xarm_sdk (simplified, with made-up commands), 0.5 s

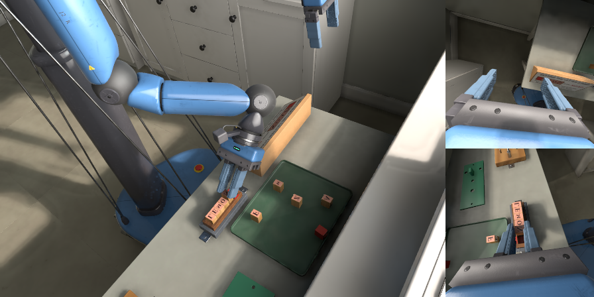R 301 -355 68, -43 -57 -70, -80 60 0, 21. L 582 1 230, 14 -9 -99, -57 -82 -1, 94. Base. Camera 400 -796 737, -12 64 -75, 99 1 -16
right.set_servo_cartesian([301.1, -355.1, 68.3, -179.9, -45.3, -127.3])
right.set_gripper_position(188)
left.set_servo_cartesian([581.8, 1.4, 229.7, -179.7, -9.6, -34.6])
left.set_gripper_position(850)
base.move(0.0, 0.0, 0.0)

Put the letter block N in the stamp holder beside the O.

right.set_servo_cartesian([300.4, -356.7, 58.9, -179.8, -45.2, -127.3])
right.set_gripper_position(0)
base.move(0.0, -0.2, 0.0)
